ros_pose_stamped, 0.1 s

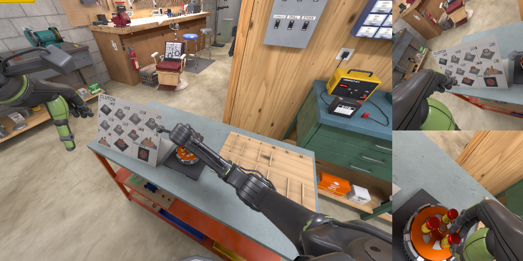R 564 -96 112, 0 0 -100, 81 -59 0, 12, tips 10 34 123, 24 60 125, 5 62 125, -10 42 56, -22 41 51. L 424 194 426, 0 -1 -100, -100 0 0, 96, tips 15 12 123, 21 -106 124, 4 -106 125, -13 -107 122, -28 -104 102. Base. Camera 106 -16 657, 72 -17 -67, -22 -97 0
right_pose: {position: {x: 0.5635, y: -0.0959, z: 0.1119}, orientation: {x: -0.892, y: -0.451, z: -0.002, w: 0.001}}
right_gripper: {position: 0.0121}
right_thumb: {thumb_x: 0.0103, thumb_y: 0.0341, thumb_z: 0.1234}
right_index: {index_x: 0.0243, index_y: 0.0605, index_z: 0.1252}
right_middle: {middle_x: 0.0049, middle_y: 0.0619, middle_z: 0.1252}
right_ring: {ring_x: -0.0099, ring_y: 0.0419, ring_z: 0.0565}
right_little: {little_x: -0.0216, little_y: 0.0415, little_z: 0.0511}
left_pose: {position: {x: 0.4242, y: 0.1940, z: 0.4263}, orientation: {x: 0.707, y: -0.707, z: 0.000, w: 0.003}}
left_gripper: {position: 0.0960}
left_thumb: {thumb_x: 0.0150, thumb_y: 0.0120, thumb_z: 0.1231}
left_index: {index_x: 0.0211, index_y: -0.1056, index_z: 0.1242}
left_middle: {middle_x: 0.0040, middle_y: -0.1062, middle_z: 0.1253}
left_ring: {ring_x: -0.0126, ring_y: -0.1069, ring_z: 0.1215}
left_little: {little_x: -0.0282, little_y: -0.1044, little_z: 0.1022}
base: {forward: 0.0000, left: 0.0000, turn_left: 0.000}

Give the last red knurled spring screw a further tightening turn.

right_pose: {position: {x: 0.5631, y: -0.0967, z: 0.1118}, orientation: {x: -0.874, y: -0.486, z: -0.001, w: 0.001}}
right_gripper: {position: 0.0000}
right_thumb: {thumb_x: 0.0123, thumb_y: 0.0375, thumb_z: 0.1224}
right_index: {index_x: 0.0238, index_y: 0.0590, index_z: 0.1247}
right_middle: {middle_x: 0.0049, middle_y: 0.0604, middle_z: 0.1247}
right_ring: {ring_x: -0.0100, ring_y: 0.0419, ring_z: 0.0565}
right_little: {little_x: -0.0209, little_y: 0.0407, little_z: 0.0518}
left_pose: {position: {x: 0.4241, y: 0.1943, z: 0.4263}, orientation: {x: 0.707, y: -0.707, z: 0.000, w: 0.003}}
base: {forward: -0.0001, left: -0.0001, turn_left: 0.000}
